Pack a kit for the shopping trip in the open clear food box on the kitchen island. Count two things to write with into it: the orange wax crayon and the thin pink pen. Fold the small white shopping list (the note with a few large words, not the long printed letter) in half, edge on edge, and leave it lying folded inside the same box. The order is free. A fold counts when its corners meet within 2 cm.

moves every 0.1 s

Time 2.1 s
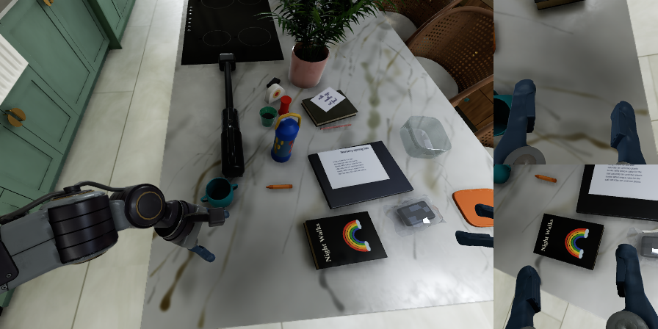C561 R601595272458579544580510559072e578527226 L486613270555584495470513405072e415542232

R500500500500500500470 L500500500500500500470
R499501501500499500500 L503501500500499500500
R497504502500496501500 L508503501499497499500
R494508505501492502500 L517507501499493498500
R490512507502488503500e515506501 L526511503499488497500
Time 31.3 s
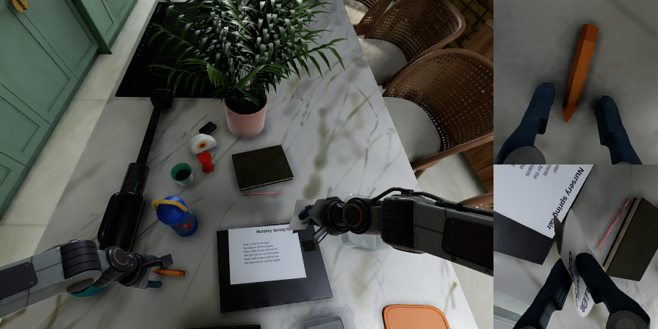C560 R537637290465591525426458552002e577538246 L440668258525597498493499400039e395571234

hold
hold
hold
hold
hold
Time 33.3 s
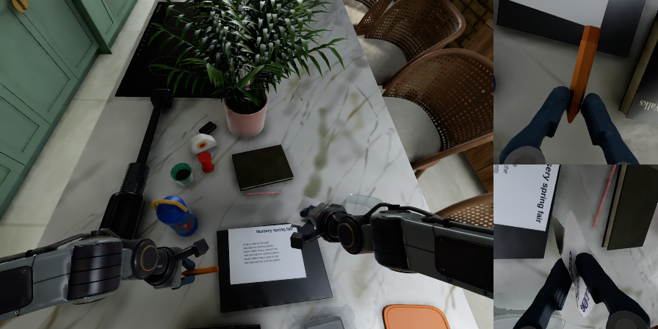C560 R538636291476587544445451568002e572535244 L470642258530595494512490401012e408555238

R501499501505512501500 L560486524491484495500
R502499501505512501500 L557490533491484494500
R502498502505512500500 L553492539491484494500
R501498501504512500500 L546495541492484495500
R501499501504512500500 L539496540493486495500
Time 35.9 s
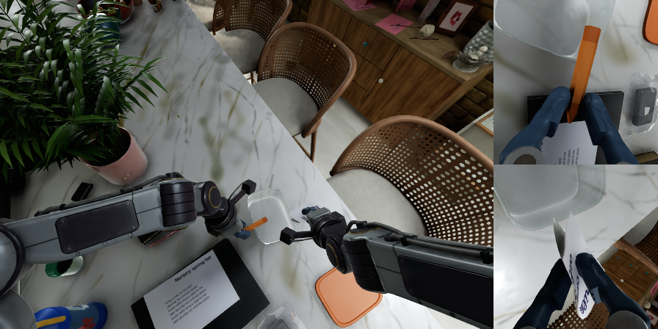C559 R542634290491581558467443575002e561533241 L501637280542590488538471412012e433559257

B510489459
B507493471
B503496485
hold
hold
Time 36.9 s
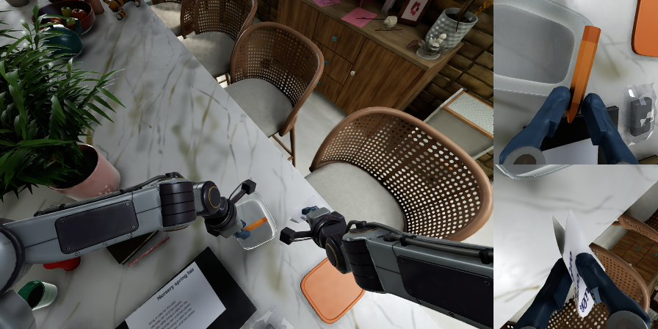C560 R535634289490581558465443574002e556532240 L495636278542590489540471413012e427558253

R487500500 L497500512
R477500500 L495500523
R469500501 L493500533
R464500501 L492499543
R462500501 L491499549
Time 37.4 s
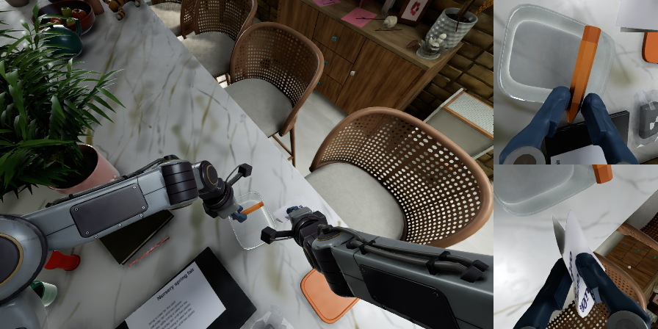C560 R524634289490581558465443574002e546533240 L493636290542590489540470413012e430560255

R462501500e472505498 L490499549
R462501500e481508504 L491500544
R462500500e489510510 L493500534
R463499501e490510511 L495500524
R468500501e489509507 L498500514
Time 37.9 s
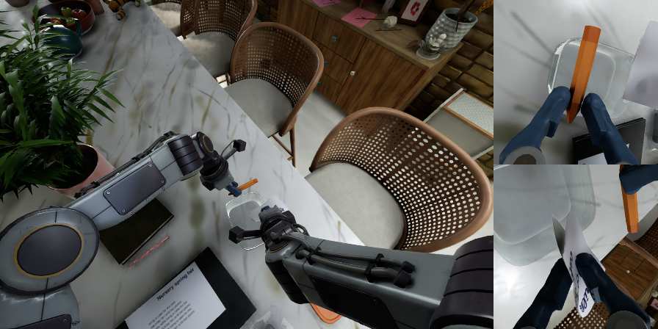C560 R509634289490581558465443574002e537536242 L489636305542590489540471413012e439565258

R475500500e491508506 L499500506
R485500500e496505504
Re499503503 L500500500
hold
hold
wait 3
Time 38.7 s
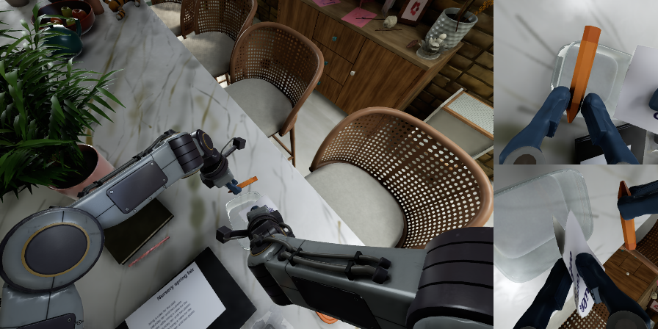C560 R503634289490581558465443574002e535538243 L489636307542590489540471413012e440566258

L500500499
hold
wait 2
R497507501
R494515503e494514514
R489528505e493527527
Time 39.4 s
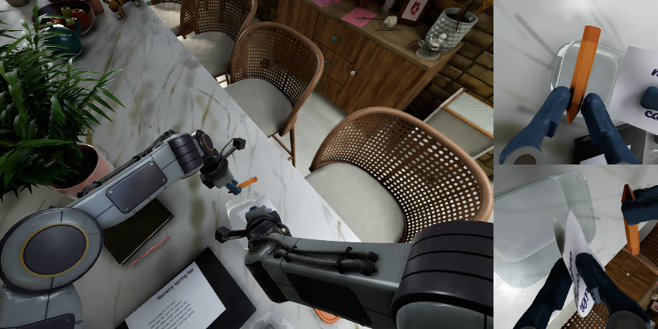C561 R502637290490581558465443574002e534539245 L489636307542590489540471413012e440566258

R487537507499499500500e493537534
R487542508e494541534
R490541508498499500500e498542531
R493538507497499500500e500536525
R497533504495499499500
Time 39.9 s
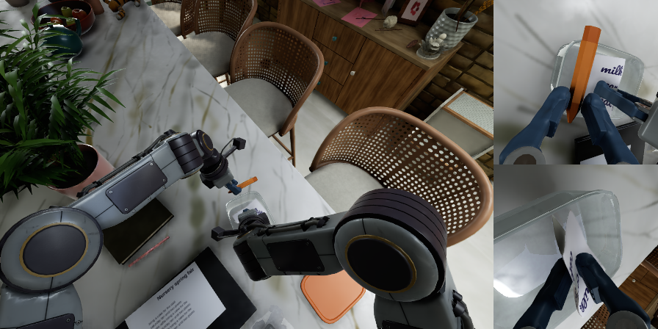C560 R497653293490583555464445576002e532555258 L489636307542590489540471413012e440566258

R500526500494499499500
R502519497494499499500 L500501499
R502514494494499499500 L501505494498500501500
R503511493494499499500 L502510488497501502500
R503510493493499499500 L504519478494501504500
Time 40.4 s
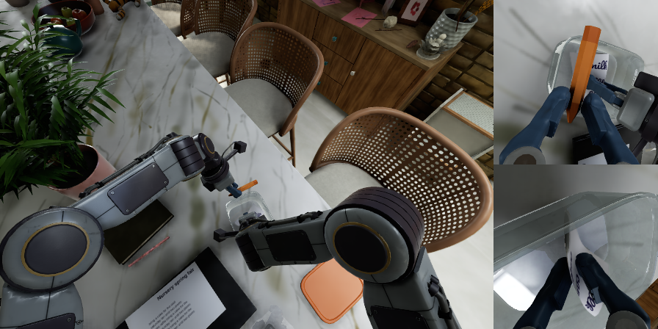C560 R498661292491587548462453580002e532561261 L490638304541590487540470414012e440566258

R504509492493499499500 L505525472493502505500
R504509492493499498500 L505527473494501505500
R504509492493499498500 L504525479496501504500
R503509493493499499500 L503522486
R503508494494499499500 L503521490498500501500
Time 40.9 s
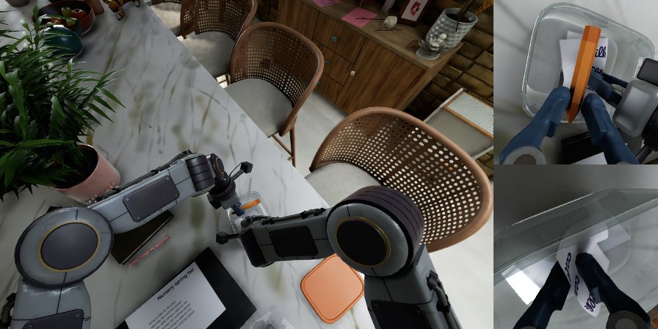C560 R499665289492592539460461583002e534563263 L491648295536591481541466415012e441569259

R502505496 L503521493499500500500
R502503498498500499500 L503522493
R501502499 L503521494
L503522494
L502521494
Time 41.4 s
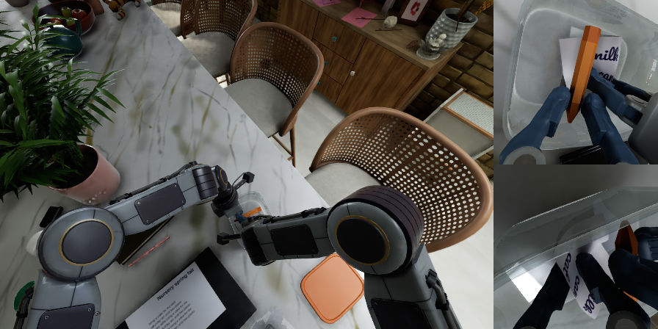C560 R500666288493593536460464584002e534564263 L493658292536591480541465415012e441574261

L502521494501500499500
L502520494
L503518495
L503513496
hold
